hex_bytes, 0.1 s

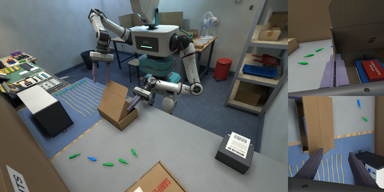R -314 392 713, -24 91 -34, -73 -40 -55, 66. L -158 549 602, -62 22 -75, -77 -2 63, 2. Base. Camera 660, -6 60 79, 99 11 0

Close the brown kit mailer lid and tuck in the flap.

86E7A98257FE7CE7467B0800800800800800800FFF800800800
